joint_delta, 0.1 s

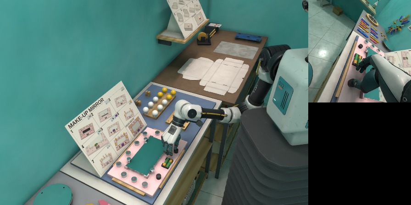R joints -2 11 109 34 -78 -38, 399 -211 65, 0 -2 -100, 73 68 -1, 27, tips 16 26 124, 24 69 126, 6 69 126, -10 41 66, -21 39 60. Torso joints 455. Base. Camera 574 660 1024, -8 -80 -60, -99 13 -3

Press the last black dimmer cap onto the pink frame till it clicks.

R483543524550506509519t498482502i500512500m500512500r500500500l500500500 B500500500
